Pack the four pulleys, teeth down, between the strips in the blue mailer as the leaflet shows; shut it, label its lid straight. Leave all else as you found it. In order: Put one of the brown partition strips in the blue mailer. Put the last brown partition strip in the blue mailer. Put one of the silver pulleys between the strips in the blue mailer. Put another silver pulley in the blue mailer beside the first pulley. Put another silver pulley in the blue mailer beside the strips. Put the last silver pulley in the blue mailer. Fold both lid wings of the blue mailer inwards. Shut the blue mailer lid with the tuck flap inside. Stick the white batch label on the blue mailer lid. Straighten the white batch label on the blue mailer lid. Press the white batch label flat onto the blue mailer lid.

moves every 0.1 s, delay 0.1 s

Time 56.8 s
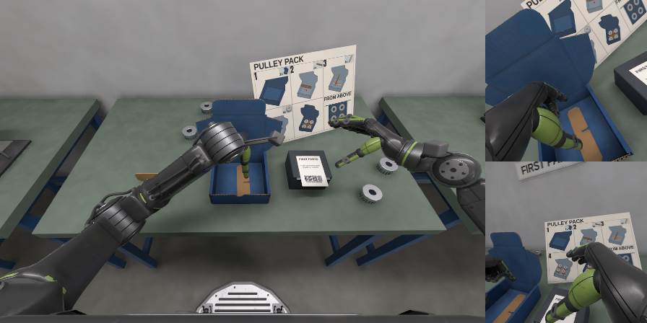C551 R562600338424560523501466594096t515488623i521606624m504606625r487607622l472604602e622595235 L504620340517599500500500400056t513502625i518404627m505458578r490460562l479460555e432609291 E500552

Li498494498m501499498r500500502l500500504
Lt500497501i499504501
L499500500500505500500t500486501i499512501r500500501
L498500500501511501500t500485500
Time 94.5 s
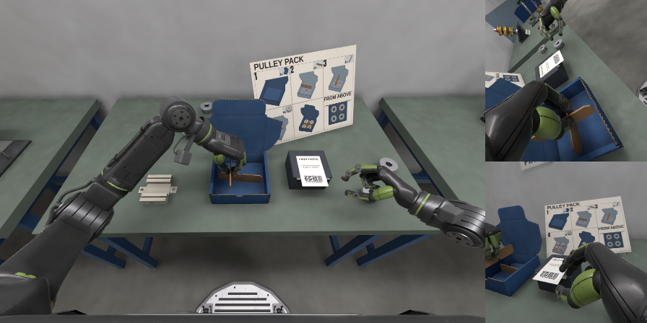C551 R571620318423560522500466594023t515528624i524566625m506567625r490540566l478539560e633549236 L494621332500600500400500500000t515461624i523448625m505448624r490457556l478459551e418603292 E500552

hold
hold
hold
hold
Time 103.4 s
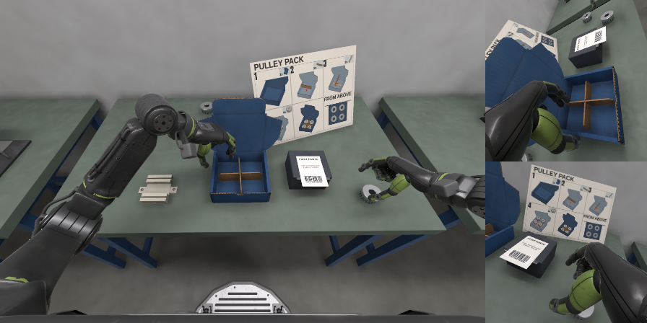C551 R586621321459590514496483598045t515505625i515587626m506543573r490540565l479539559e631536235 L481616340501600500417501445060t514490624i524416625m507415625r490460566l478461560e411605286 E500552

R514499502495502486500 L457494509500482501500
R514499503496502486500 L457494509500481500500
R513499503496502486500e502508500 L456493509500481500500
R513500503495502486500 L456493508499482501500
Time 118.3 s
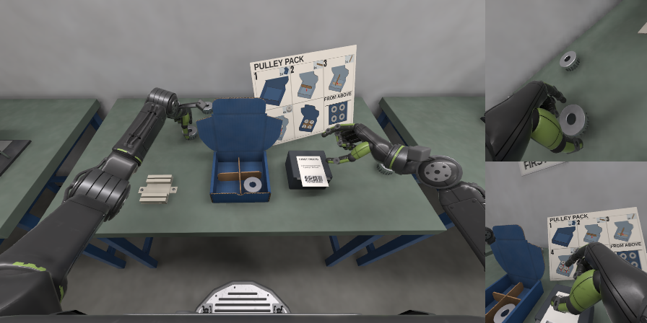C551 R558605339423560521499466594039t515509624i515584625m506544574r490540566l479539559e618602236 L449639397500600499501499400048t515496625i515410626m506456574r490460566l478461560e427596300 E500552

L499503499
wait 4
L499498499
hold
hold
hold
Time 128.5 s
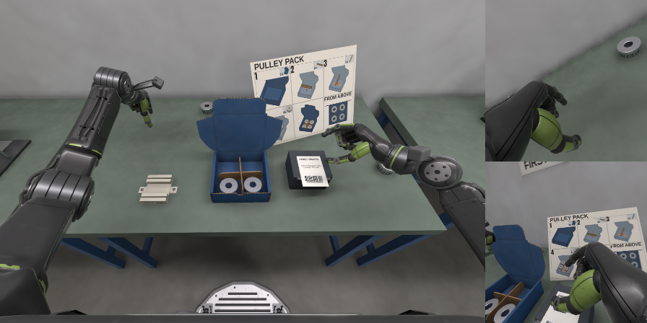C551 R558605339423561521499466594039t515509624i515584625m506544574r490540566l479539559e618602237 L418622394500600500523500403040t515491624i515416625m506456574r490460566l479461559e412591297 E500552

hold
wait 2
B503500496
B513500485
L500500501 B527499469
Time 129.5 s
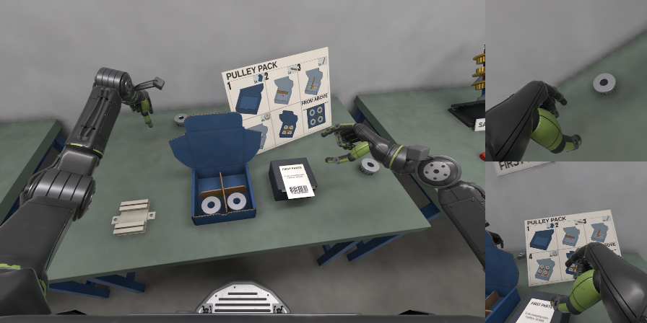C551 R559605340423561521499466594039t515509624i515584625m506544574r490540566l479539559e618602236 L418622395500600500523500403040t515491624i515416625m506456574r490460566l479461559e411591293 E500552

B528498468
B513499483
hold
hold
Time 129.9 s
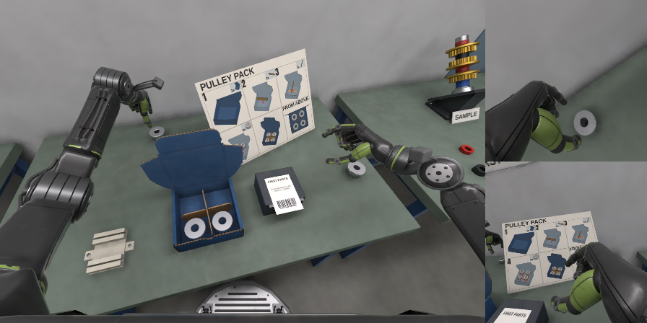C552 R558605338423561521498466594039t515509624i515584625m506544574r490540566l479539559e618601234 L418622393500600500523500403040t515491624i515416625m506456574r490460566l479461559e411591294 E500552

hold
hold
hold
hold
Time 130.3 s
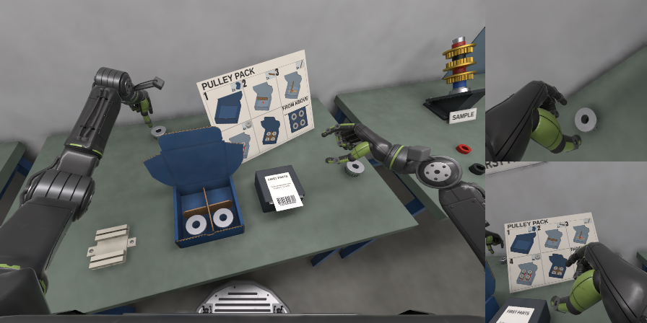C551 R558605340423561521499466594039t515509624i515584625m506544574r490540566l479539559e618602237 L418622395500600500523500403040t515491624i515416625m506456574r490460566l479461559e413591298 E500552

hold
hold
hold
L500511502t500502500i499498500
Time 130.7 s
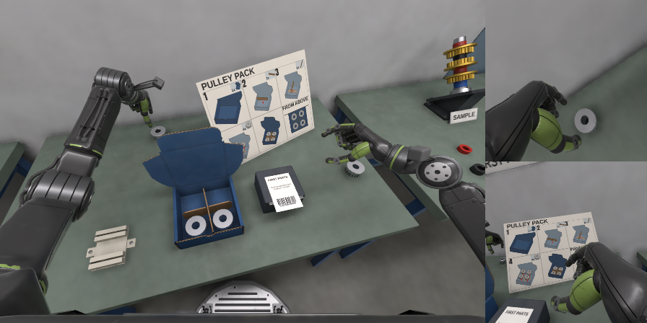C551 R558605339423561521499466594039t515509624i515584625m506544574r490540566l479539559e618602237 L418622394500600500523500403040t515491624i515416625m506456574r490460566l479461559e412591297 E500552

L500522505t500506500i499494500
L500525504i500494500
L500522503
L500520501
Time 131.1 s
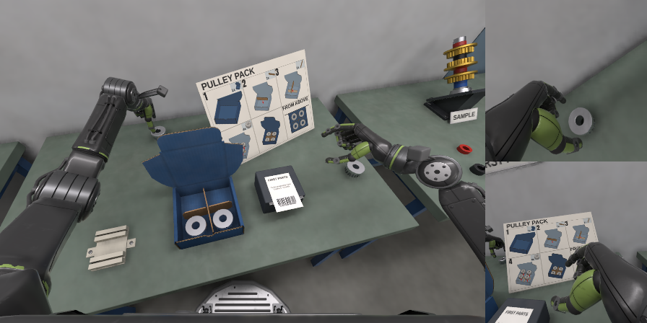C551 R558605340423561521499466594039t515509624i515584625m506544574r490540566l479539559e618602236 L418631396500600500523500403048t515496624i515410625m506456574r490460566l479461559e414592297 E500552

L500518499
L500517499
L500515499
L500508499
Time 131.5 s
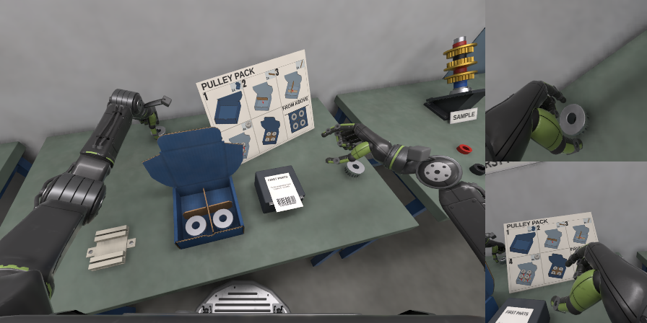C551 R558605339423561521499466594039t515509624i515584625m506544574r490540566l479539559e618602237 L418639397500600500523500403049t515497624i515410625m506456574r490460566l479461559e416594297 E500552

hold
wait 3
Lt500487500i500512500
hold
Lt500488500i500512500
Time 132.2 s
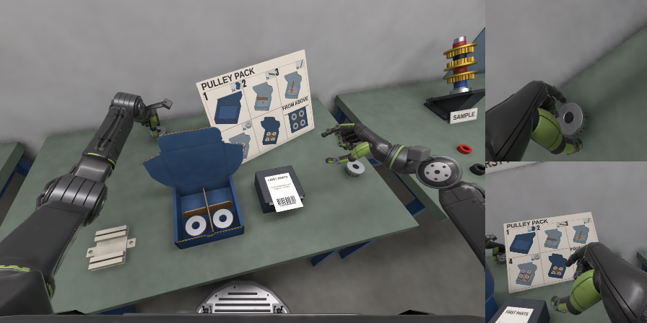C551 R558605340423561521499466594039t515509624i515584625m506544574r490540566l479539559e618602237 L418641397500600500523500403046t515495624i515412625m506456574r490460566l479461559e417595297 E500552

Lt500501500i500501500
Lt501495500i501507500m500500499r500500498l500499499
Lt501487499i501513499m500500497r500500497l500500497
Lt501484498i501516498
Lt501481497i501518497m500500497r500500497l501500497
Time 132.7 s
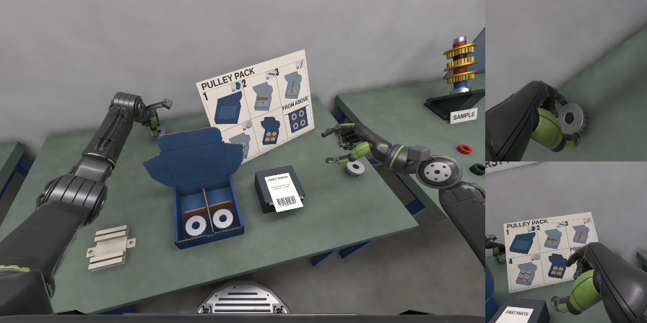C551 R558605339423561521499466594039t515509624i515584625m506544574r490540566l479539559e618602236 L418641397500600500523500403034t515487625i515420626m506456572r490460564l479461557e417595297 E500552

Lm500500497r500500497
Li502518497m500500497l501499498
Lm500500497r500500497l500500498
hold
Lm500500497r500499497l500500498
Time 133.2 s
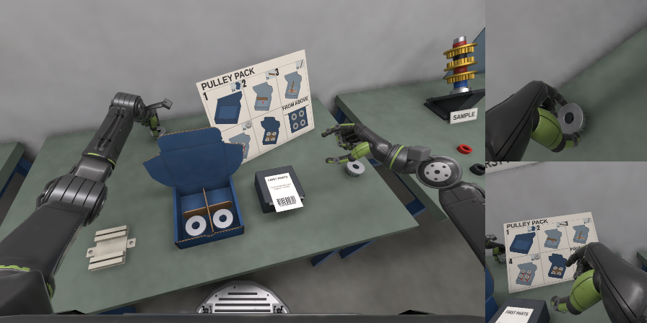C551 R558605339423561521499466594039t515509624i515584625m506544574r490540566l479539559e618602236 L418641397500600500523500403034t515487624i515420625m506456568r490460560l479460554e417595297 E500552

L500492499
L500480499m500500497r500499498l500499498
L499467499
L500458499m500499498r499499499l500499499
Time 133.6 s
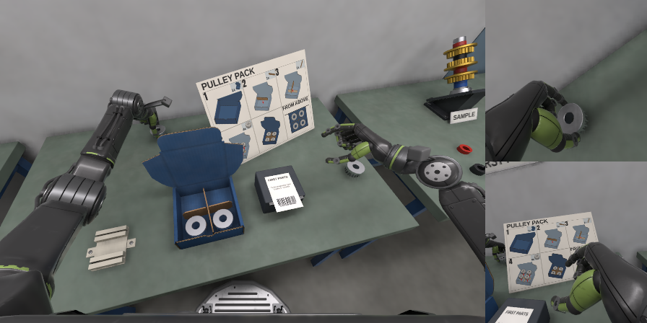C551 R558605339423561521499466594039t515509624i515584625m506544574r490540566l479539559e618602236 L418637396500600500523500403034t515487624i515420625m506456565r490459558l479460552e416594297 E500552

L500459499
L500467499
L499479499r500499499l500499500
L499489499
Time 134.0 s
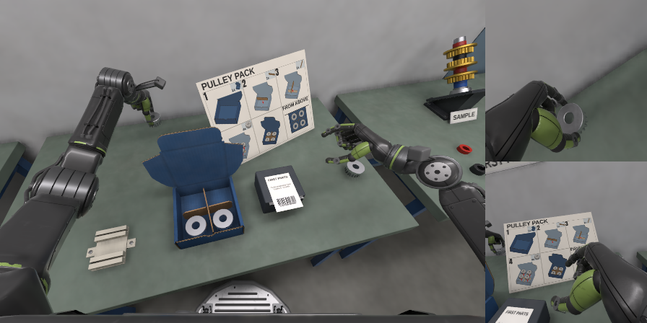C551 R558605339423561521499466594039t515509624i515584625m506544574r490540566l479539559e618602236 L418622397500600500523500403034t515487624i515420625m506455563r490458557l478459551e414590299 E500552

hold
hold
B499500501
B492500507
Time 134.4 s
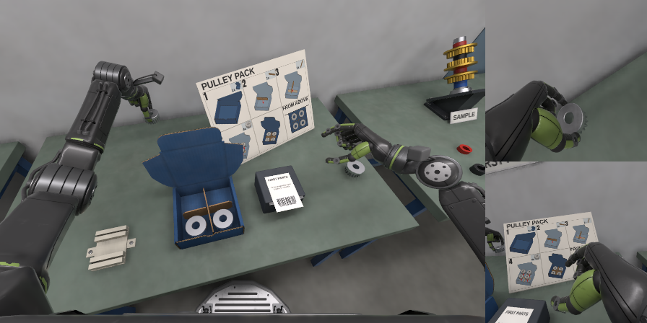C551 R558605339423561521499466594039t515509624i515584625m506544574r490540566l479539559e618602236 L418619397500600500523500403034t515487624i515420625m506455563r490457556l478458551e414589299 E500552

B479500517
B464500529
B452499538
B443499545
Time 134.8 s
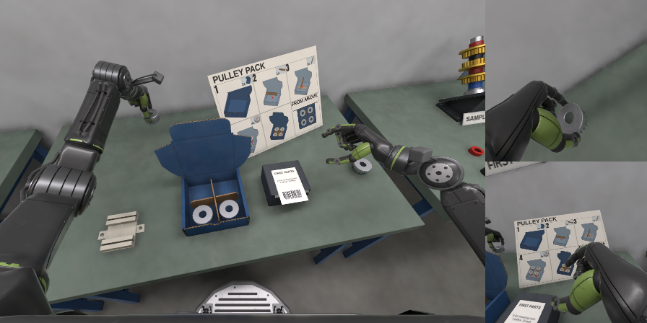C552 R558606338423561520498466594039t515509624i515584625m506544574r490540566l479539559e619601234 L418620395500600500523500403034t515487624i515420625m506455563r490457556l478458551e415589300 E500552

B442499546
B445499544
B453499538
B465499529
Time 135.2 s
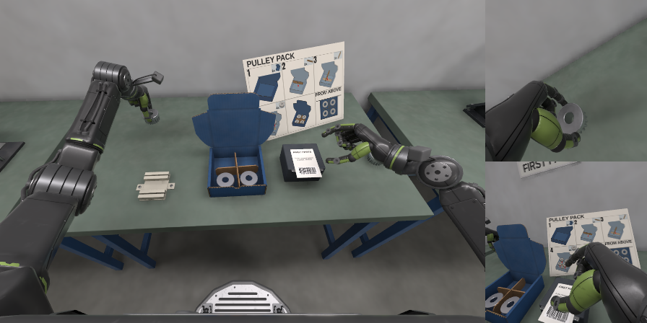C551 R559605340423561521498466594039t515509624i515584625m506544574r490540566l479539559e619602239 L418619397500600500523500403034t515487624i515420625m506455563r490457556l478458551e416589305 E500552

B480499517
hold
hold
hold
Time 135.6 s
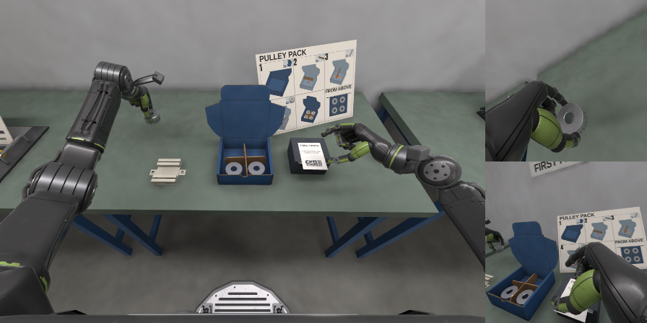C551 R558605340423561521499466594039t515509624i515584625m506544574r490540566l479539559e618602238 L418619397500600500523500403034t515487624i515420625m506455563r490457556l478458551e414589301 E500552

hold
hold
hold
hold
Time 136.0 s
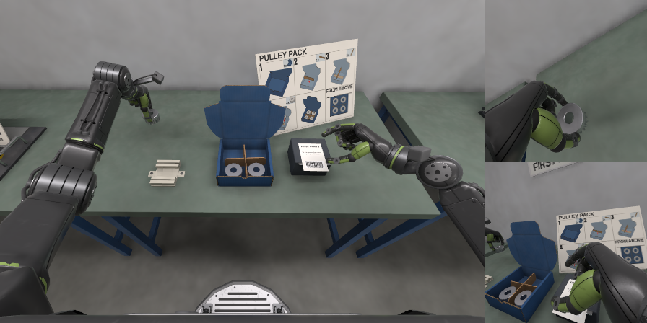C551 R558605339423561521499466594039t515509624i515584625m506544574r490540566l479539559e618602236 L418619396500600500523500403034t515487624i515420625m506455563r490457556l478458551e414589299 E500552

hold
hold
hold
L512498491500498500500
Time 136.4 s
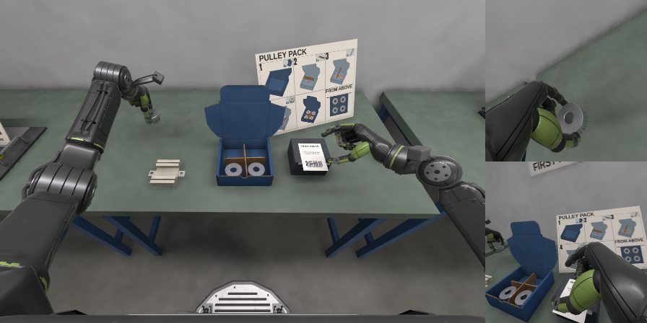C551 R558605339423561521499466594039t515509624i515584625m506544574r490540566l479539559e618602236 L418619397500600500523500403034t515487624i515420625m506455563r490457556l478458551e414589299 E500552

L526499483500496500500
L537500477501495499500
L541500472501494499500
L541500469500494499500
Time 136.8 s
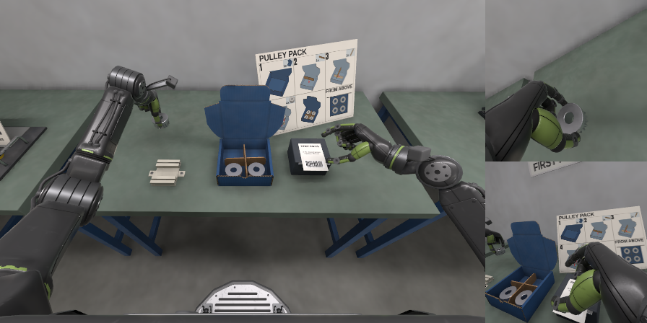C551 R558605339423561521499466594039t515509624i515584625m506544574r490540566l479539559e618602236 L430620389501600501529501404034t515487624i515420625m506455563r490457556l478458551e415595296 E500552

L541500467500494499500
L541500467500493499500
L542500467500493499500
L542500470500493499500
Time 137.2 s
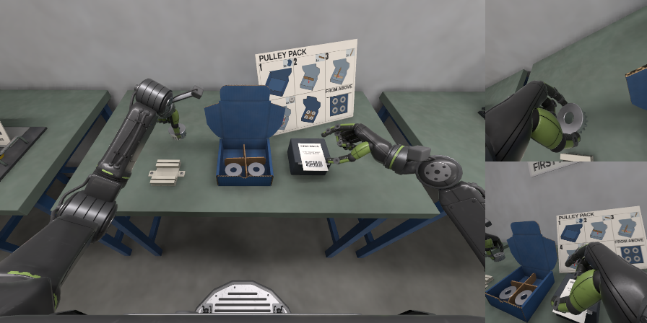C551 R558605340423561521498466594039t515509624i515584625m506544574r490540566l479539559e618602237 L448620375502600503538502408034t515487624i515420625m506455563r490457556l478458551e420603292 E500552

L544500472500494500500
L547500476500494500500e526505504
L548500482499494500500e524497510
L549500488499494500500e530493513
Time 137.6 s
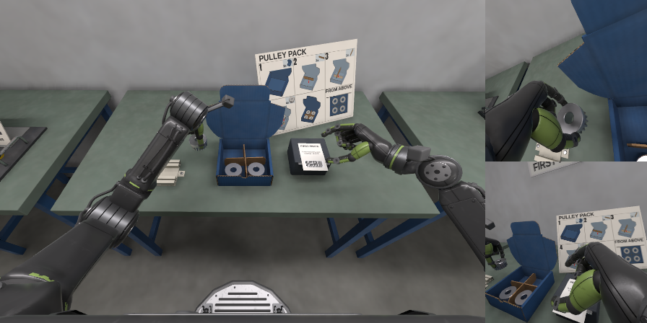C551 R558605340423560521499466594039t515509624i515584625m506544574r490540566l479539559e618602237 L468621364502600504547502412034t515487624i515420625m506455563r490457556l478458551e429608291 E500552

L550501492499494500500e539493512
L552500497498495500500
L552500500498496501500e543484513
L552500503499496501500e537475516
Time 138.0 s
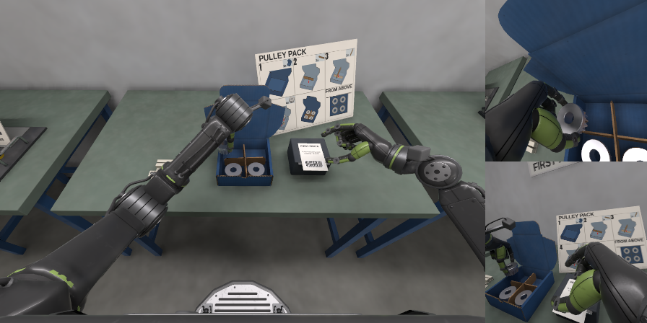C551 R558605340423561521499466594039t515509624i515584625m506544574r490540566l479539559e618602237 L490621361502600501554500416034t515487624i515420625m506455563r490457556l478458551e445605296 E500552

L549500504499496501500e534469517
L540499503499496500500e530472513
L529499500e522479508
L515499499500499499500
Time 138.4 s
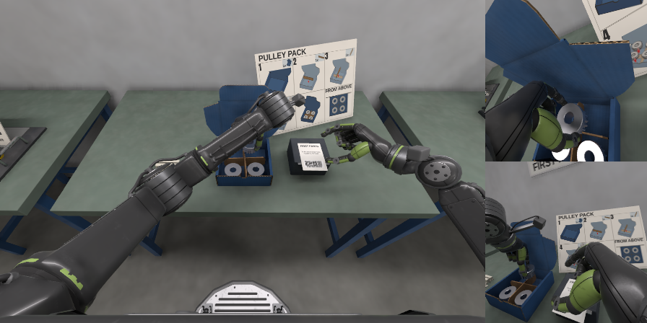C551 R558605340423560521499466594039t515509624i515584625m506544574r490540566l479539559e618602237 L509622363500600500559500419034t515487624i515420625m506455563r490457556l478458551e460594302 E500552

L503498499
hold
hold
hold
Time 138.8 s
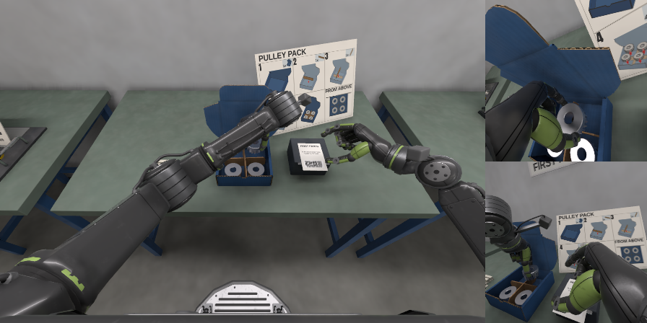C551 R558605340423561521499466594039t515509624i515584625m506544574r490540566l479539559e618602237 L512622363500600500559500420034t515487624i515420625m506455563r490457556l478458551e463591303 E500552

hold
L500506502500495500500e506495501
L500514506500491500500e510491502
L499517507500490500500e510491501
L499517505501492500500e509493501
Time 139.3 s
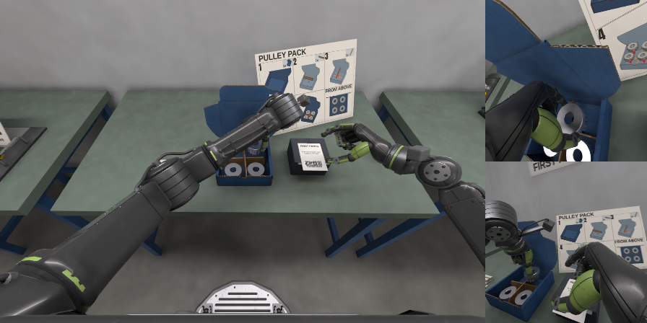C551 R558605340423561521499466594039t515509624i515584625m506544574r490540566l479539559e618602237 L512626364500600500565500424034t515487624i515420625m506455563r490457556l478458551e464590303 E500552

L499518503501496500500e505495501
L499518501e502497501
L498515500e501497502
L498513500e501496502
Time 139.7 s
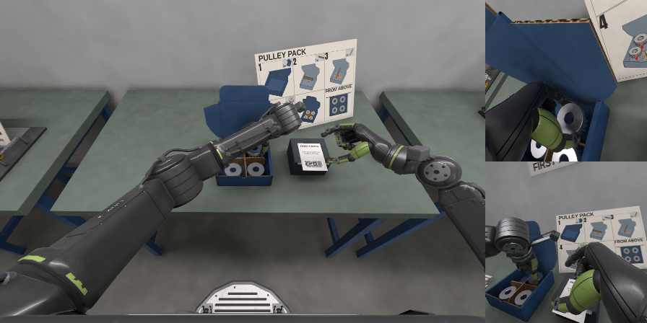C551 R558605340423560521499466594039t515509624i515584625m506544574r490540566l479539559e618602237 L512635366500600500570500429034t515487624i515420625m506455563r490457556l478458551e466588303 E500552

L499511500e502497501
L499509500e503498500
L499504499e503499500
Le502500500
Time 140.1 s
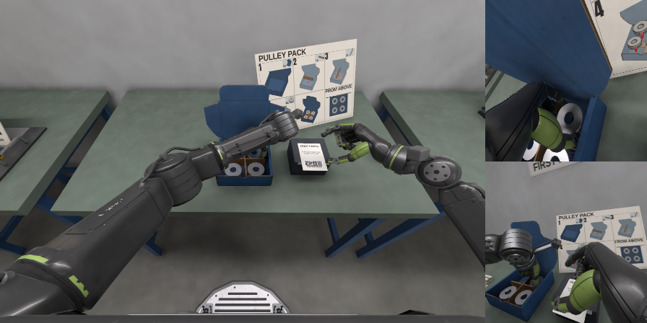C551 R558605340423561521499466594039t515509624i515584625m506544574r490540566l479539559e618602237 L512640367500600500570500429034t515487624i515420625m506455563r490457556l478458551e466587304 E500552

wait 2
L499499499
hold
L499499499
hold
L499498499
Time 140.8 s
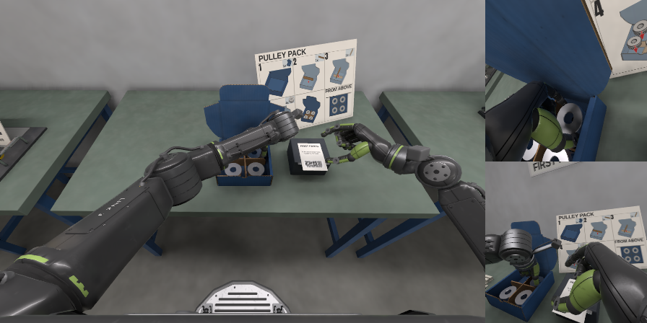C551 R558605340423560521499466594039t515509624i515584625m506544574r490540566l479539559e618602237 L512640367500600500570500429034t515487624i515420625m506455563r490457556l478458551e466587304 E500552

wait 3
Li501517498
L499499499t501492499i501508499
Lt500501500i500499500
Lt500502500i500498500
Lt500504500i500497500
hold
Lt500502500
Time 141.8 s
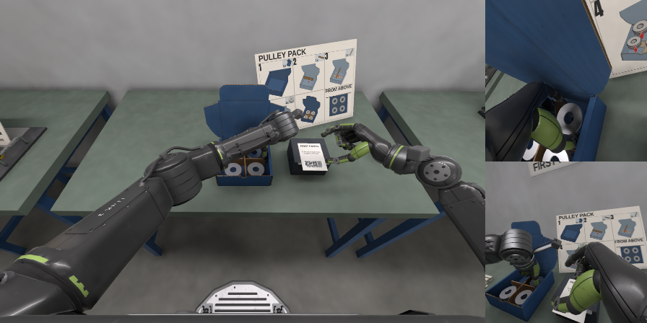C551 R558605340423561521499466594039t515509624i515584625m506544574r490540566l479539559e618602237 L512640367500600500570500428038t515489624i515418625m506455563r490457556l478458551e466587304 E500552

Li500498500
hold
hold
Li501498500
